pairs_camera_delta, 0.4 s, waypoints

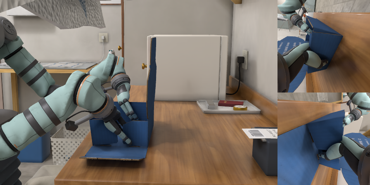R -27 125 928, 59 80 9, 9 -17 98, 0, tips 12 34 104, 18 44 105, 4 42 105. L -12 82 1137, 52 84 11, 6 -17 98, 4, tips 12 -37 102, 15 -52 103, 4 -53 103. Base. Camera 298, 0 -99 -17

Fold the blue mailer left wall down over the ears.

R: position x=+1 y=+6 z=+0 rotation rx=-0.2 ry=-0.1 rz=-0.2 thumb thumb_x=+2 thumb_y=+30 thumb_z=-16 index index_x=-2 index_y=-21 index_z=-12 middle middle_x=+0 middle_y=-11 middle_z=-6 | L: position x=+2 y=+14 z=+2 rotation rx=-0.3 ry=+1.2 rz=-1.8 grip=+1 thumb thumb_x=+0 thumb_y=+1 thumb_z=+0 index index_x=+0 index_y=-1 index_z=+0 middle middle_x=+0 middle_y=-1 middle_z=+0 | base forward=+0 left=+0 turn_left=+0.0
